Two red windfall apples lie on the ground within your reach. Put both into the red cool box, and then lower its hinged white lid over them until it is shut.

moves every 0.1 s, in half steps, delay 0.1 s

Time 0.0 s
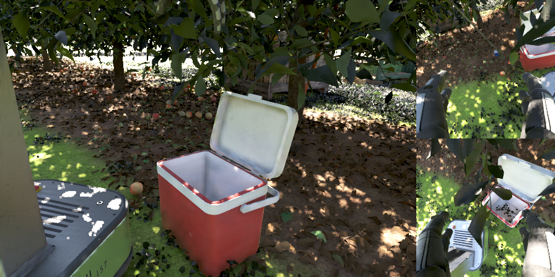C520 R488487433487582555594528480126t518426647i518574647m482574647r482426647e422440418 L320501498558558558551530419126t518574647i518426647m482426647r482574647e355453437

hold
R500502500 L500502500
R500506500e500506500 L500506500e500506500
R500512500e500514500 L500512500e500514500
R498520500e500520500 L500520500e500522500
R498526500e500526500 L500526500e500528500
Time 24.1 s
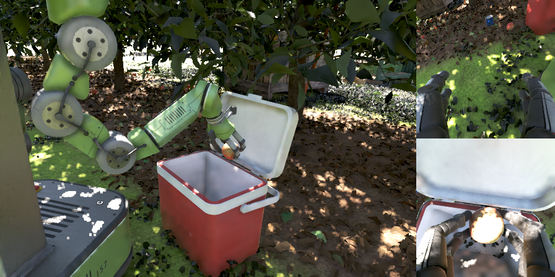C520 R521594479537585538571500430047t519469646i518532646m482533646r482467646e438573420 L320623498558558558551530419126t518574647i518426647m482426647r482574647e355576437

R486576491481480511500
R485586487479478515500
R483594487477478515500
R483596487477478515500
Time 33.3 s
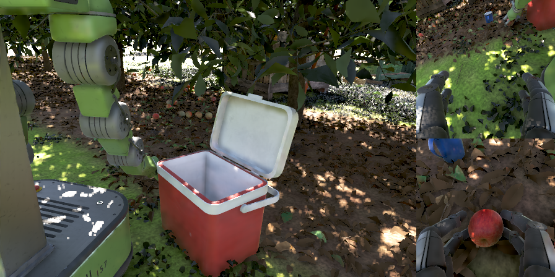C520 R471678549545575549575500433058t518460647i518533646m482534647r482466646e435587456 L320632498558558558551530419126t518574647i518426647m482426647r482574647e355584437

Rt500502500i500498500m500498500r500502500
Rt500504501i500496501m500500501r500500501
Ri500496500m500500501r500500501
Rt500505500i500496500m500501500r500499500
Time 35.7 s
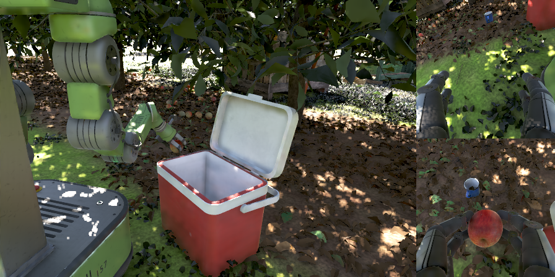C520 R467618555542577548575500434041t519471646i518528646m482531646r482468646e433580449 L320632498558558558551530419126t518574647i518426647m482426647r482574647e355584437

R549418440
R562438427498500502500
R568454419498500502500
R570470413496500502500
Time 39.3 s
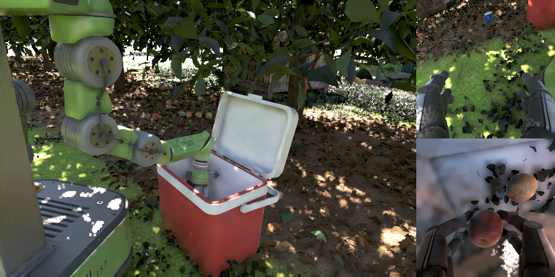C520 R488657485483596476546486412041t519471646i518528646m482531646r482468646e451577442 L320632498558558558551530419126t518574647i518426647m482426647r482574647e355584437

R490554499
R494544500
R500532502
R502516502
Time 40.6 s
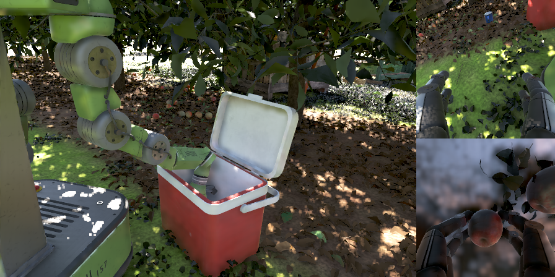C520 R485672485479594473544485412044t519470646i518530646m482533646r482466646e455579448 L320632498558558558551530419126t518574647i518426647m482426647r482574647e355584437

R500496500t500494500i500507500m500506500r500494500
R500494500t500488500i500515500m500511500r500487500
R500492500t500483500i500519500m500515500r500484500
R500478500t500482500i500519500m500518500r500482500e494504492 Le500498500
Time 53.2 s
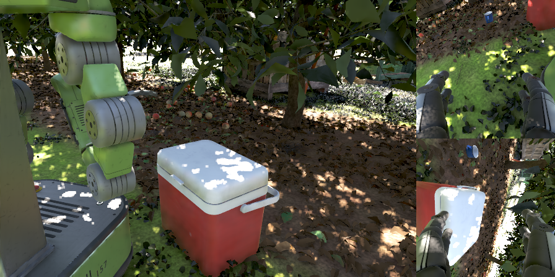C520 R446563481571547553526413543126t519426647i518574647m482574646r482426647e440584404 L320632498558558558551530419126t518574647i518426647m482426647r482574647e355584437

done
